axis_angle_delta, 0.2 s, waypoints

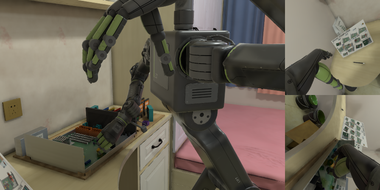R 296 -203 36, 62 -24 -75, 36 93 0, 21, tips 15 22 124, 15 72 125, 7 43 74, -10 41 66, -21 40 59. L 282 429 474, 0 -2 -100, -100 0 0, 96, tips 15 12 123, 21 -106 124, 4 -106 125, -13 -107 122, -28 -104 102. Base. Camera 356 795 531, -23 -94 -25, -97 24 -1

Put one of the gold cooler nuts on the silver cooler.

right position: 0.1 0.0 0.0; rotation: -0.72 0.13 0.69 0.2; gripper: 2.1; thumb: 0.0 0.0 0.0; index: 0.1 0.0 0.0; middle: 0.0 0.0 0.0; ring: 0.0 0.0 -0.1; little: 0.0 0.0 0.0
left position: 0.1 0.0 0.0; rotation: 0.55 0.83 -0.02 0.1
base: 0.0 0.0 0.0
